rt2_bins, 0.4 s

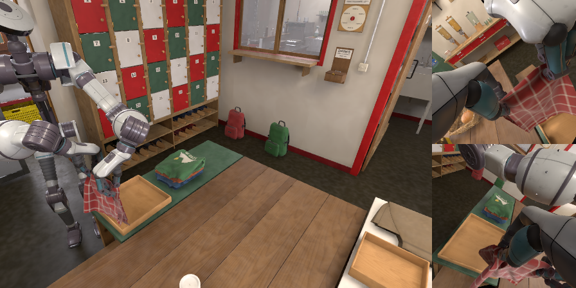R 752 208 300, -1 3 -100, -31 95 3, 0, tips 21 44 153, 29 62 154, 6 59 154. L 883 259 284, 1 -3 -100, -32 95 -3, 0, tips 20 -45 154, 30 -63 155, 6 -62 155. Base. Camera 1681 267 902, -76 41 -51, 47 88 2

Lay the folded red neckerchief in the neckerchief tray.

0 116 103 120 128 128 128 255 128 128 128 128 128 128 128 128 128 117 103 120 127 129 126 255 128 128 128 128 128 128 128 128 128 128 128 128
